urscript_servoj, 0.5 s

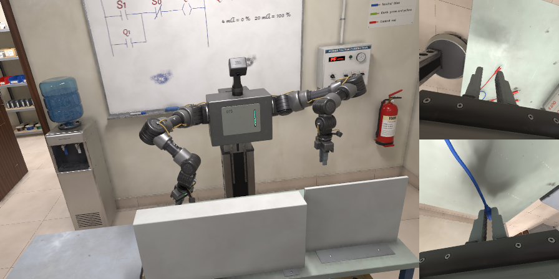R joints 103 35 -135 109 -74 10 -64, 397 -389 66, -32 -30 -90, 67 -74 1, 10. L joints 126 55 -123 131 -75 13 72, 400 360 211, 0 0 -100, 100 0 0, 24. Torso joints 738. Base. Camera 1724 -261 960, -92 4 -39, 8 99 -9
servoj([1.7906, 0.6082, -2.3617, 1.9089, -1.2961, 0.1727, -1.1143]) # right
rq_move(231) # right
servoj([2.1909, 0.9589, -2.1500, 2.2908, -1.3056, 0.2244, 1.2606]) # left
rq_move(198) # left
set_torso([0.738])
set_base([0.000, 0.000, 0.0000])

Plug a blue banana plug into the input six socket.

servoj([1.9525, 0.7968, -2.1797, 1.9125, -1.2775, 0.3912, -0.3679]) # right
rq_move(255) # right
servoj([2.1904, 0.9590, -2.1503, 2.2893, -1.3056, 0.2243, 1.2591]) # left
set_base([0.000, 0.000, -0.0002])
